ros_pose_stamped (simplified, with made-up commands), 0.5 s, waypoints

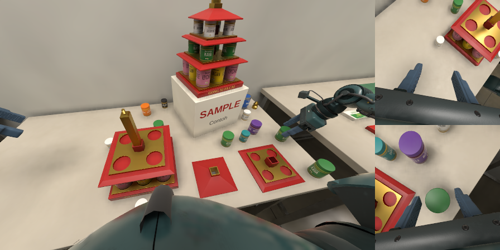R 413 -509 802, 28 29 -91, 71 -70 0, 67. L 415 382 973, 25 -44 -86, -87 -50 0, 60. Base. Head -10 44. Camera 110 -14 1195, 71 -12 -69, -17 -99 0
right_pose: {position: {x: 0.4126, y: -0.5088, z: 0.8024}, orientation: {x: -0.902, y: -0.378, z: -0.190, w: 0.081}}
right_gripper: {position: 0.0670}
left_pose: {position: {x: 0.4149, y: 0.3820, z: 0.9729}, orientation: {x: 0.836, y: -0.482, z: 0.226, w: 0.130}}
left_gripper: {position: 0.0597}
base: {forward: 0.0000, left: 0.0000, turn_left: 0.000}
head: {pan: -0.173, tilt: 0.767}

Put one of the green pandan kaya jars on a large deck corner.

right_pose: {position: {x: 0.4121, y: -0.5088, z: 0.7807}, orientation: {x: -0.902, y: -0.377, z: -0.192, w: 0.085}}
right_gripper: {position: 0.0360}
left_pose: {position: {x: 0.4149, y: 0.3820, z: 0.9731}, orientation: {x: 0.836, y: -0.482, z: 0.226, w: 0.130}}
base: {forward: -0.0001, left: 0.0000, turn_left: 0.000}
